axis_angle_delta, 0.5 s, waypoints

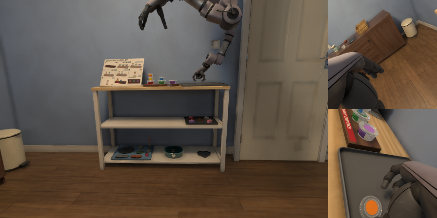R 3 -353 838, 0 0 -100, 68 -73 0, 33, tips 15 13 111, 24 79 112, 5 43 75, -11 40 66, -27 37 59. L 346 287 1141, 0 0 -100, -100 0 0, 96, tips 15 12 123, 26 -105 124, 5 -106 125, -16 -106 122, -40 -102 103. Base. Camera 278 1209 913, 3 -98 -20, -100 -2 -2

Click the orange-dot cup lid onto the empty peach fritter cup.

right position: 0.0 0.1 -2.3; rotation: -0.23 0.28 0.93 0.8; thumb: 0.0 0.0 0.0; middle: 0.0 0.0 0.0; ring: 0.0 0.0 0.0; little: 0.0 0.0 0.0
left position: 0.0 0.0 0.0
base: 0.0 0.0 0.0
